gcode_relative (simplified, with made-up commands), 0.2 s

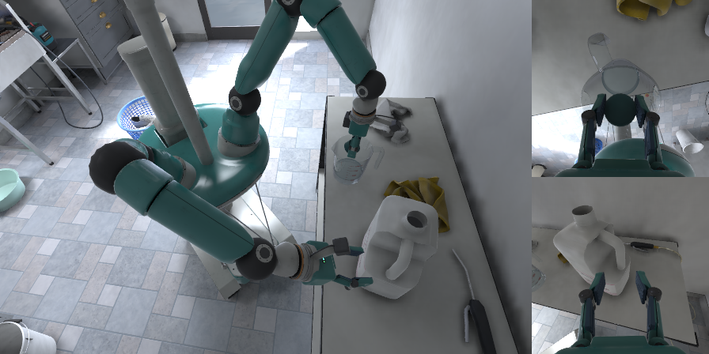R 670 75 236, 45 74 -50, 85 -53 0, 50. L 393 382 144, 0 0 -100, 49 -87 0, 45. Camera 723 -142 806, -51 29 -81, 59 80 -9

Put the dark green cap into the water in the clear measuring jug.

T2 G91 G1 X-0.1 Y0.2 Z-38.3 A0.0 B0.0 C0.0 S35.9
